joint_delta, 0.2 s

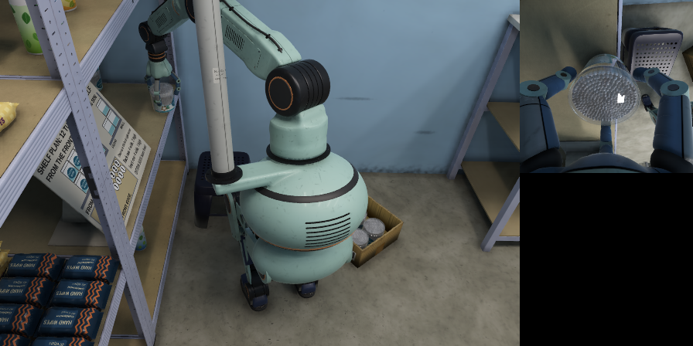R joints -25 56 57 -8 53 169, 590 285 536, 1 0 -100, -77 -64 -1, 89, tips 0 -56 147, 45 25 147, -44 24 147. Torso joints 22. Base. Camera -855 369 1393, 71 -24 -66, -30 -95 2

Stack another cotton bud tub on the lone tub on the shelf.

R500498501500501500504t500500500i504503500m495504500 B500500500
